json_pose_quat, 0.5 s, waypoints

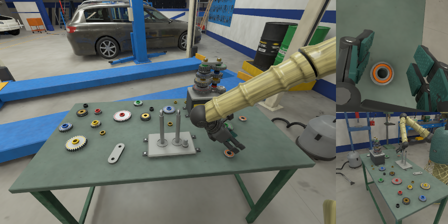R 536 -399 86, -9 -73 -67, -99 11 0, 61. Base. Head -11 35. Camera 136 -18 582, 80 -16 -58, -20 -98 0
{"arm": {"position": [0.536, -0.399, 0.086], "rotation": [0.303, 0.609, -0.682, 0.268], "gripper": 0.061}, "base": [0.000, 0.000, 0.000], "head": [-0.198, 0.615]}

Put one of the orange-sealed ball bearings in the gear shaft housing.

{"arm": {"position": [0.538, -0.398, 0.037]}}
